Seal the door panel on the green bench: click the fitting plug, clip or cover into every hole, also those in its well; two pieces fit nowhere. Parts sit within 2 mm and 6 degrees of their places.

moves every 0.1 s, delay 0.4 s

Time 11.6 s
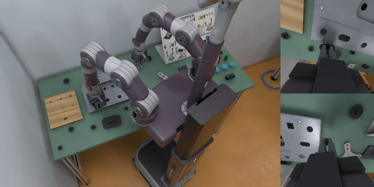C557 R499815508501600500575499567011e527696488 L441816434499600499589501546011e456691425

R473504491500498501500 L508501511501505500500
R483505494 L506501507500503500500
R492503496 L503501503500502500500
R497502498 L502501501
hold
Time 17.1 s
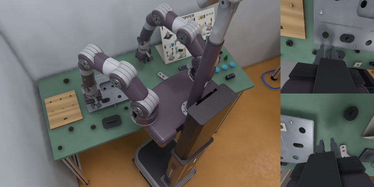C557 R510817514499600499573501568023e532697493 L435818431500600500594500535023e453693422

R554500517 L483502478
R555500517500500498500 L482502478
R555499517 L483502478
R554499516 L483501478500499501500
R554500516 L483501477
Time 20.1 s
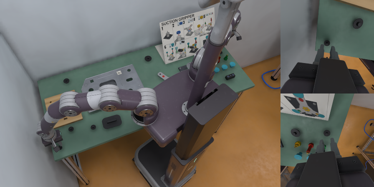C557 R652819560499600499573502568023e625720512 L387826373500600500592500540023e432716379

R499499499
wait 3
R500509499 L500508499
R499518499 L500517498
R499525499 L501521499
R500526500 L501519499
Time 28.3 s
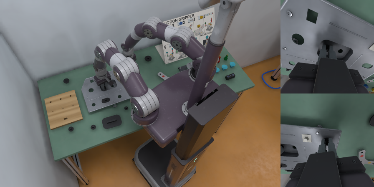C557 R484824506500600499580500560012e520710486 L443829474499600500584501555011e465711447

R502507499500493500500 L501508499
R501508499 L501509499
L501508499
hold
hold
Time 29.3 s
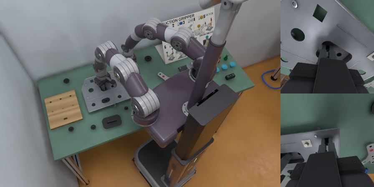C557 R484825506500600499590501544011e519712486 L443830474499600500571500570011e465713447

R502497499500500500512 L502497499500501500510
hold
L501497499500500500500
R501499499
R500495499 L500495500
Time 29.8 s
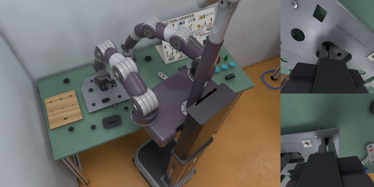C557 R484825507500600499590501544014e520711486 L443830474499600500571500570011e465712447

R500486498 L501486500
R501482488500499500500 L500477493
R501483474500498500500 L499472483500501500500
R500489461500497500500 L496475470
R499496453500496500500 L493483458500502500500
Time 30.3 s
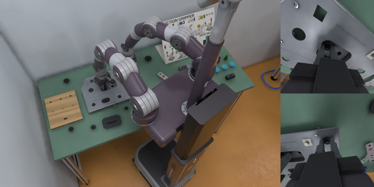C557 R484823506500600499590500544023e520710486 L443829474500600500572500570021e465711447

R498501450500496500500 L491491450
R498502449500496500500 L491496448499502500500
R499502449500496500500 L491499448499502500500
R500503449499496500500 L492501448499502500500
R499502450499496500500 L492503448499502500500
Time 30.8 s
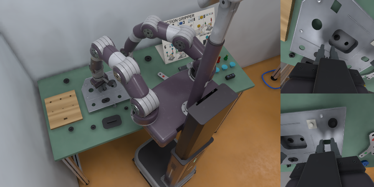C557 R484818489500600499588500548023e518701477 L441818460499600501573500568021e463698439

R500503449499496500500 L492505449499502500500
R499503449499496500500e498501481 L492508448499502500500e477504470
R499503449500496500500 L492510449499502501500
R499506455500495500500 L493512454499502501500
R501511464500496500500 L495512461500502500500
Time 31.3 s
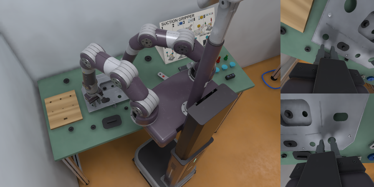C557 R483819463501600500584500554023e514699460 L436818433500600501575500566021e455694424

R501514477499497500500 L496510472500502500500
R501514488499497500500 L497509483
R501510496 L498507491
R500505499 L500503495
hold
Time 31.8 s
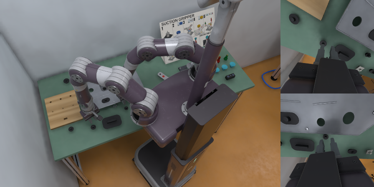C557 R482823441501600501580499560023e512702444 L432824410500600500578500563021e444697409

L501499499
hold
hold
Re496498500 Le500502500
hold
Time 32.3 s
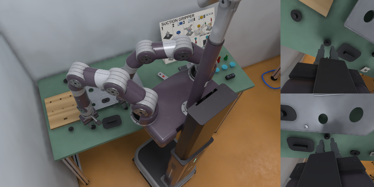C557 R482827439501600500578499562023e511706442 L432827406500600500578500562021e442700405

hold
hold
R502508500500500501496 L501508500500501500500
R502517500 L501516500
R501521500 L502521500
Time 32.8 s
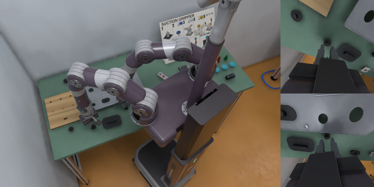C557 R482827439501600500578499562023e510706442 L431827406500600500578500562021e442700404

R501519500 L501519500
R501514500 L502513500
R502507500 L502507499
R502502500
hold
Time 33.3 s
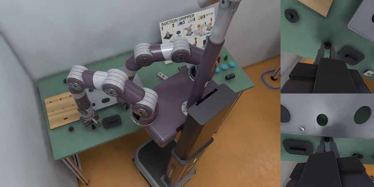C557 R482833439501600500578500562019e509711442 L431832406500600500579500562021e440706405

hold
R501499499500500500481 L501499500500500500479
hold
R501500500
hold
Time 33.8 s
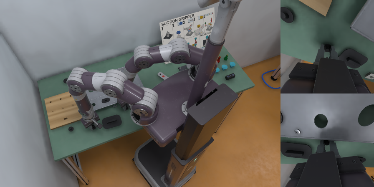C557 R482837439500600500578500562019e508715442 L432837406500600500579500562021e439710405

R501499500 L501498500
R501492500 L501490500
R501484500 L501480501
R502474500 L501470508
R502468501 L501465518
R501465506 L501466530
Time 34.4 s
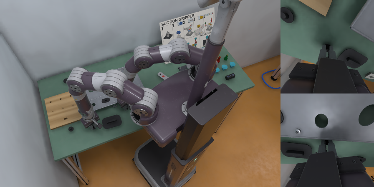C557 R482837439501600500578500562011e508715442 L432836406500600500579500562011e439710405

R500466512 L501470540500500499500
R499476524 L499476546
R498487533 L499483548
R498495534 L499490544
R498497528 L500496537
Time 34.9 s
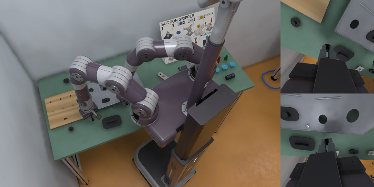C557 R482822441500600500578500562011e511703443 L431821415500600500579500562011e444696410

R499498519 L501502524
R500498512 L501506513
R501499506 L501505506
R502499503
L501500501
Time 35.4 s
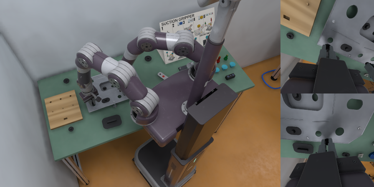C557 R480817455500600499578500562011e513698452 L430815437500600499579500562011e452692423

hold
R501499500
hold
hold
hold
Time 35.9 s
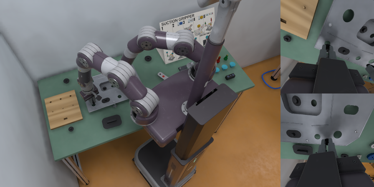C557 R480817458500600500578500562011e513698455 L430817439500600500579500562011e452694426

L502504500
L502509500
L502512500
L501512500
L501511500
L501511499500499500500
L502507499500489500500
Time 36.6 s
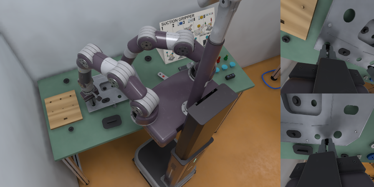C557 R480817458500600500578500562011e513698455 L430820439501600500579500562011e451696426

L502505499500479500500
L502504499500473500500
L502504499500474500500
L502504499500489500500
L502505499500503500500
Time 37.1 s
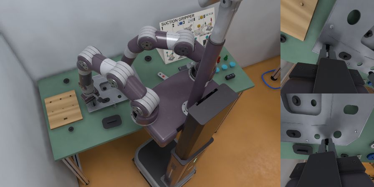C557 R480816458500600500578500562011e513698455 L430824439500600500572500569011e450701427

L501508499500507499500
L501509499
L502507499499501500500
hold
hold
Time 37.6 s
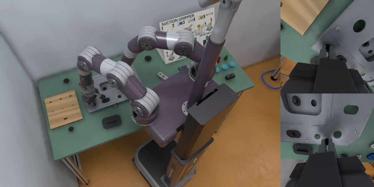C557 R480817458500600500578500562011e513698455 L430824439500600501557499582011e450701427

hold
L502502499
L502498499
L502497499
hold
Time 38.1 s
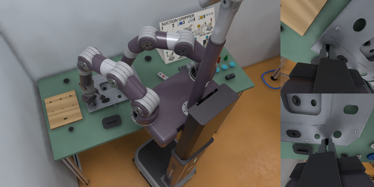C557 R480816458500600500578500562011e513698455 L430825439500600500558500581011e450702427

hold
hold
L502497499500500500512
hold
R501500500 L501496499
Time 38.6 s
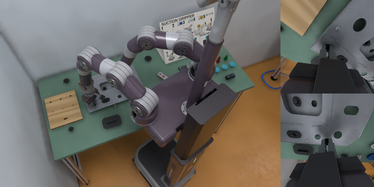C557 R480817458501600500578500562011e513698455 L430825439501600500558500581011e450701427

R498500503 L501488499
R493500507 L500479498
R488500512 L497471490500502500500
R485500514 L492470479500505500500
R483500516 L485484466500508500500
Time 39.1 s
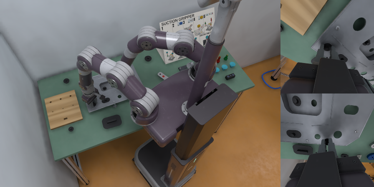C557 R480817458501600500578500562011e513698455 L430823439500600500558500581023e450701427

R481500518 L478502456500509500500
R480501518 L472513454500510500500
R479501519 L467516457499510500500
R480501519 L463517461499511500500
R481501518 L462516464499511501500
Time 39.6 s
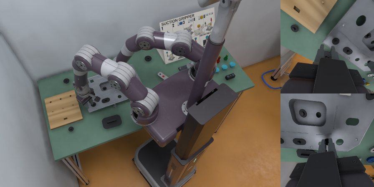C557 R472817465501600499578500562011e511702458 L425813428500600501565499576023e450690419

R484503515 L465515471499510501500
R488504512 L471514478499509501500
R492505508 L479511486500507501500
R496504505 L487509492500505501500
R499502503 L494505496500503501500
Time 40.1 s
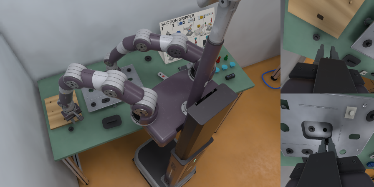C557 R461818474501600499578500562011e509710464 L407821408501600500578499563023e439700403

L499502498
L500500500
hold
L501499500
hold
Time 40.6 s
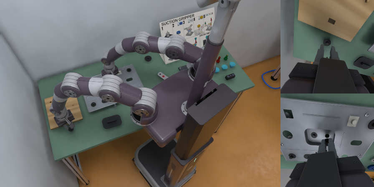C557 R457820478501600499578500562011e508716466 L398826402501600500584499555023e434709398

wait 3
L502498500
hold
hold
L502499500
hold
R501501500 L502500500
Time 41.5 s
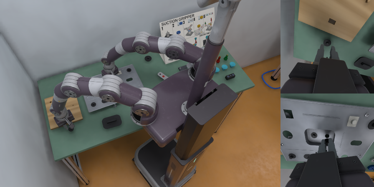C557 R457820478500600499578500562011e508716466 L398826402501600500584499555023e434709398

R501507500 L501504500500500501500
R501514500 L501509500
R502518499 L501512500
R501518500 L501513500
R501517500 L502513500
R502514500500497501500 L502511500
R502508500500484501500 L502509500
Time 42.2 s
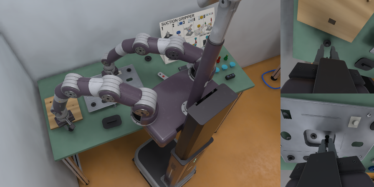C557 R457824478501600499578500562011e508720466 L398828402500600500584500555023e434711398

R501506500500474500500 L500506500
R501506500500483500500 L500504500
R502506500500499500500
R502508500500504500500
R502511500500503500500
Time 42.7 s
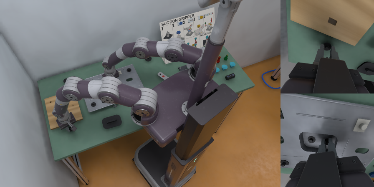C557 R457830478500600499573501569011e507726466 L399835402500600500584500555023e433717398

hold
hold
hold
hold
hold
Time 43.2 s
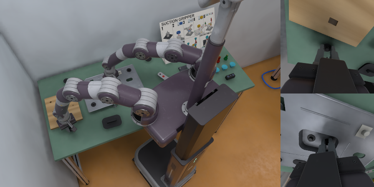C557 R457831478501600499565500576011e507728466 L399836402500600500584500555023e433718398

L499500501
hold
L499500501
hold
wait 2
R502503500 L500500501499500500477
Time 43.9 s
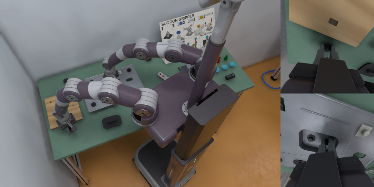C557 R457831478500600499565500576011e507728466 L398836402500600500584500555023e433719398

R501498499
R501497499
hold
hold
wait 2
R501497499500500500510
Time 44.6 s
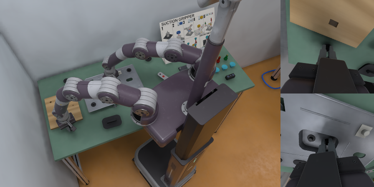C557 R457831478501600499565500576011e507727466 L398836403500600499584500555011e433719399

hold
hold
hold
R502494501 L502497500
R502484501 L502492500
R508476504 L502484500
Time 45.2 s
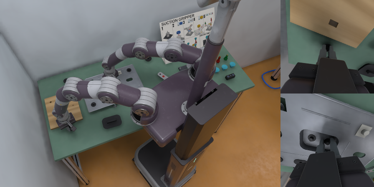C557 R457831477501600500565500576021e507726466 L398836403500600499584500555011e433719399

R519473510 L503478500500498500500
R532477519 L506474503500496500500
R542485525 L510474507500495500500
R548493529 L515477511500494500500
R550495529 L520482514500494500500
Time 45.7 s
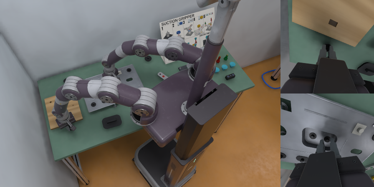C557 R458825478500600500565500576021e508720466 L398833403500600499584501555011e434716399

R551495528 L523486515500494499500
R551496527 L523488515501494499500
R552497526 L524488515501494499500
R553496526 L525489516500494500500
R553496526 L524490516500494500500
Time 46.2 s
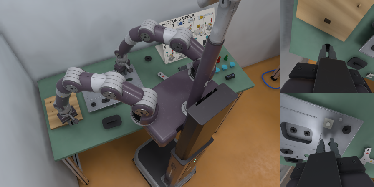C557 R478818491500600499565501576021e516704476 L403822407499600499578501562011e437703402

R553497525 L525492516500494500500
R553497523 L525494517500495499500
R553497523 L525497517500495499500
R554497522 L525498517500494499500
R554497521 L525498517501494500500
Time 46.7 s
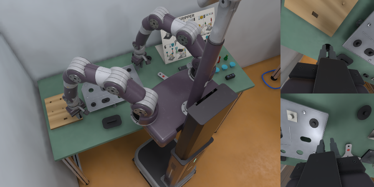C557 R504816505500600499565501576021e529696488 L415816415499600500571501571011e443695408

R555497520 L526498517501494500500
R555496519 L526499516500494500500
R555496519 L525499516500494500500
R556497518e522499508 L525499517500494500500e509497519
R556497517 L525499517501494500500
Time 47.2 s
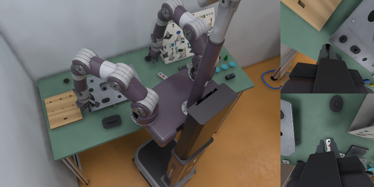C557 R530815517500600499565501576021e545691499 L428815425500600500563500578011e449691416

R556497516 L525500517501494500500
R556497515 L525500516500494500500
R556496515 L525499516500494499500
R557496514500501499500 L524499516501495499500
R556497512 L524499516501495500500
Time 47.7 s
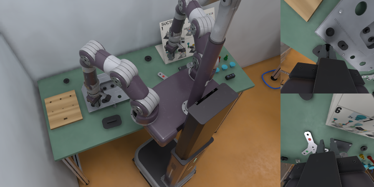C557 R558813527500600499565501576021e566689506 L441815434499600500554501584011e455689425

R556501511 L524499516500494500500
R556506511 L524499517500494500500
R555512509 L524500517500494500500
R554516508 L524500517500494500500
R547520507 L521500516500494500500
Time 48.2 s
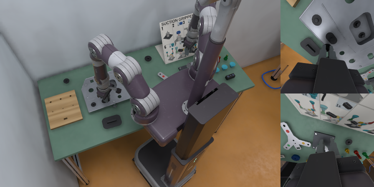C557 R587811534499600499566502575021e587689509 L453815443500600500545500589011e463689434

R535524505e516516504 L517502513500495500500e517504509
R522524502e516524507 L512503510500495500500e514504506
R511519500 L508503506500496500500
R505512499 L504502502
R502506499 L502502500500499500500
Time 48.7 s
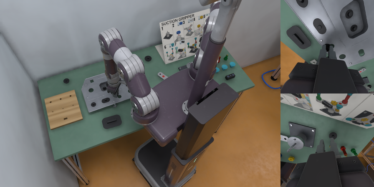C557 R611817539499600499566502575021e606698511 L465815451500600500536500593011e472689443

hold
hold
hold
hold
hold
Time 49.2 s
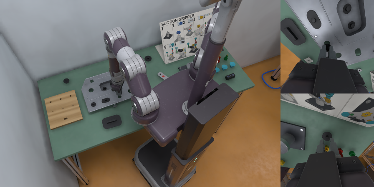C557 R620827541499600499566501575021e610706513 L470817455500600500530500596011e476691445

hold
R498499498 L499500497
hold
hold
L500499498
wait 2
R500502499 L500503499
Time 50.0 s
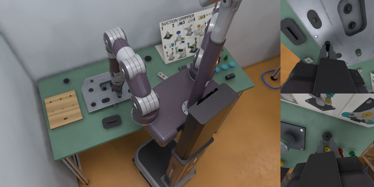C557 R619827540500600499566501575021e610706513 L470817455500600500529500596011e476691445

R500507499 L500508499
R500512499 L500512499501500500500
R500514499501500500500 L500512499
R500513499 L500512498
R500512498 L500511498500499500500
